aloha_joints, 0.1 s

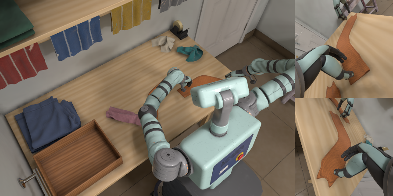R joints 75 127 -111 115 164 -28 -77, 313 -502 847, 0 -1 -100, 86 50 0, 38, tips 13 14 104, 18 65 105, 3 65 105. L joints 86 -1 -63 60 94 -66 1, 454 -242 846, 0 0 -100, -4 100 0, 38, tips 13 -14 105, 18 -65 105, 3 -65 105. Torso joints 194. Base. Camera -114 496 2052, 44 -35 -83, -60 -80 2
[1.499, -0.013, -1.104, 1.045, 1.644, -1.154, 0.018, 0.47, 0.013, -0.014, 0.105, 0.018, -0.065, 0.105, 0.003, -0.065, 0.105, 1.312, 2.220, -1.930, 2.006, 2.869, -0.487, -1.336, 0.47, 0.013, 0.014, 0.104, 0.018, 0.065, 0.105, 0.003, 0.065, 0.105, 0.194, 0.000, 0.000, 0.000]

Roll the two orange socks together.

[1.498, -0.021, -1.129, 1.022, 1.650, -1.122, -0.005, 0.47, 0.013, -0.014, 0.105, 0.018, -0.065, 0.105, 0.003, -0.065, 0.105, 1.374, 2.203, -2.004, 1.998, 2.850, -0.466, -1.345, 0.47, 0.013, 0.014, 0.104, 0.018, 0.065, 0.105, 0.003, 0.065, 0.105, 0.194, 0.000, 0.000, 0.000]
